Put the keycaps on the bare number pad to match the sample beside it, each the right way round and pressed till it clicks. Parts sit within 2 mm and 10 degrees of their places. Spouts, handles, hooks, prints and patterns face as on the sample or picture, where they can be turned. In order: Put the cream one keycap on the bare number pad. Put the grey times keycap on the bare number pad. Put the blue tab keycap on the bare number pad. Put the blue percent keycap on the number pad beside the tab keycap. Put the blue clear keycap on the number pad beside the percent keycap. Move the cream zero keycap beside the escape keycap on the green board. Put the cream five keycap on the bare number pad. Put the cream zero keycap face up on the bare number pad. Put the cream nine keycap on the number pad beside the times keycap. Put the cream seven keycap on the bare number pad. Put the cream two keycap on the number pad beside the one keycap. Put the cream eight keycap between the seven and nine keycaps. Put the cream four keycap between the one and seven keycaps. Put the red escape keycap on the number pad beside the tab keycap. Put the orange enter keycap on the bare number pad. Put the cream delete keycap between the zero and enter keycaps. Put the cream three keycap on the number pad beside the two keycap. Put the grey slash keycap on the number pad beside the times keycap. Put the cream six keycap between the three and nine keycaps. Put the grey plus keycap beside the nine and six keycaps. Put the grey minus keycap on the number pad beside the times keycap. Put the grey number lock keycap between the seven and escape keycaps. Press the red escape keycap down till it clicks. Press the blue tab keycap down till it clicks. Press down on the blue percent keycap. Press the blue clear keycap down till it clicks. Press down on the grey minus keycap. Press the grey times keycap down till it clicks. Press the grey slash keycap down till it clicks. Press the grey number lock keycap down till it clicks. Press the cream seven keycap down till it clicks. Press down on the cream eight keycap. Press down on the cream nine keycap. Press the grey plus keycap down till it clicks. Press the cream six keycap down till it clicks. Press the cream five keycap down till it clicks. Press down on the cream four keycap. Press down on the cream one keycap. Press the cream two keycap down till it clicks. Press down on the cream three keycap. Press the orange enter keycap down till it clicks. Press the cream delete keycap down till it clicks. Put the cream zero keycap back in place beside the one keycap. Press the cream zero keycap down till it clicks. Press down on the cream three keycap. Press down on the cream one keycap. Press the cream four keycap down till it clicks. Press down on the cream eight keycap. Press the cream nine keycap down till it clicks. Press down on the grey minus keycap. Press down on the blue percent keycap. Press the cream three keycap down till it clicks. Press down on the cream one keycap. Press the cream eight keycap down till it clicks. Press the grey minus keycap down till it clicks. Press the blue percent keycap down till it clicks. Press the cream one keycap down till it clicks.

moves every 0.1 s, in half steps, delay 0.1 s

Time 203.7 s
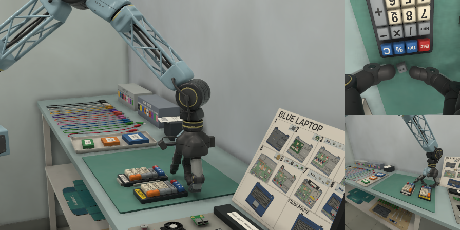C514 R515636583500600500480500598022t500476658i530622659m500521660r470624657e432493614

Rt500502500i500503497m500499500
Rt500505500m500495500
hold
Rt500504500i500503497m500495500
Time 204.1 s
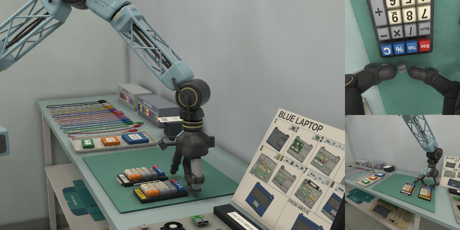C514 R515636583500600500480500598015t500480658i530622660m500518660r470624657e432493614

Rt500503500m500495500
Rt500499500m500499500
Rt500500499i500502499m500497499r500497503
Ri500499501m500498498r500495504
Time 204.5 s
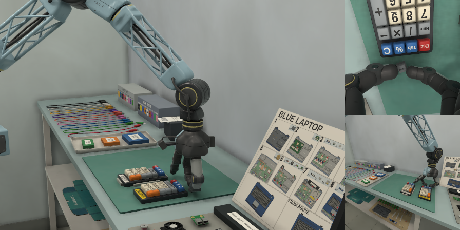C514 R515636583500600500480500598012t500480658i530621660m500516660r470624657e432493614

Rt500502499i500497502m500497499r500493506
Ri500496503r500492506
Ri500496503r500494505
Rt500501501i500506495m500500501r500507494
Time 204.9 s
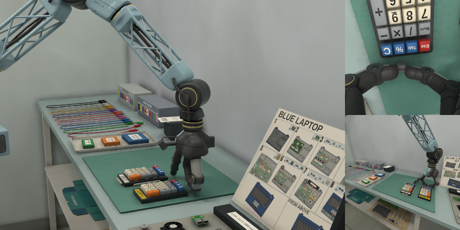C514 R515636583500600500480500598008t500482657i530618663m500513659r470615664e432493614

Rt500504501i500507494m500497501
Rt500505501m500496501
Rt500501499i500502498m500499499
Rt500501498i500496503m500497497r500497503
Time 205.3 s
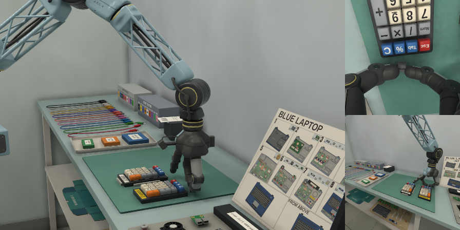C514 R515635583500600500480500598007t500483659i530624657m500514661r470624657e432492614

Ri500493506r500495504
Ri500493506m500497498r500493506
Ri500493505r500492506
Ri500494504
